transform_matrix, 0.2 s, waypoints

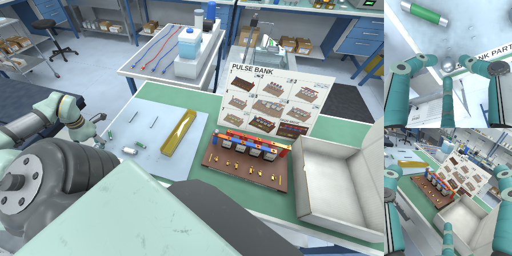R 278 -275 332, 52 84 -12, 84 -53 -11, 142, tips 0 -82 147, 71 41 147, -71 41 147. L 116 615 40, 0 0 -100, 44 -90 0, 40, tips 0 28 146, 24 -14 146, -24 -15 146. Base. Head 39 51. Camera 80 49 637, 49 39 -78, 62 -78 0
right matrix: 0.154 0.838 0.523 0.278 0.042 -0.535 0.844 -0.275 0.987 -0.108 -0.117 0.332; gripper: 0.142; thumb: 0.000 -0.082 0.147; index: 0.071 0.041 0.147; middle: -0.071 0.041 0.147
left matrix: 0.897 0.443 0.003 0.116 0.443 -0.897 -0.001 0.615 0.002 0.002 -1.000 0.040; gripper: 0.040; thumb: 0.000 0.028 0.146; index: 0.024 -0.014 0.146; middle: -0.024 -0.015 0.146
base: 0.000 0.000 0.000
head: 0.674 0.893

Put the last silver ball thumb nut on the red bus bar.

right matrix: 0.153 0.838 0.523 0.278 0.041 -0.535 0.844 -0.275 0.987 -0.108 -0.116 0.332
left matrix: 0.896 0.444 0.003 0.115 0.444 -0.896 -0.001 0.614 0.002 0.003 -1.000 0.032; middle: -0.024 -0.014 0.146
base: 0.000 0.000 -0.001
head: 0.661 0.889
